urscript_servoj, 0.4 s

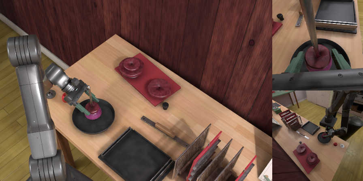R joints -45 44 107 -41 71 -24, 423 98 95, 11 -77 -63, -99 -14 -1, 68. Torso joints 470. Base. Camera -244 -587 1420, 51 34 -79, 56 -83 0
servoj([-0.7848, 0.7649, 1.8748, -0.7161, 1.2335, -0.4112])
rq_move(97)
set_torso([0.470])
set_base([0.000, 0.000, 0.0000])

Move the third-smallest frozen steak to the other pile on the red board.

servoj([-0.7906, 0.7576, 1.8657, -0.6975, 1.2335, -0.4264])
rq_move(79)
set_base([0.000, 0.000, -0.0004])
